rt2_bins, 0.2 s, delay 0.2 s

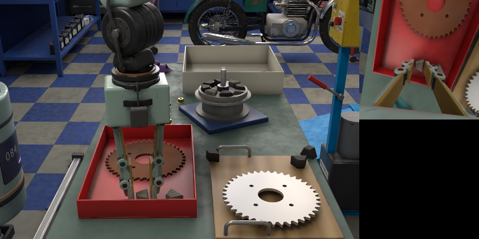R 521 -258 40, 0 0 -100, 98 17 0, 34. Camera 635 -1069 561, -4 91 -41, 100 4 -1

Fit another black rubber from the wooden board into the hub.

0 130 128 151 128 128 128 206
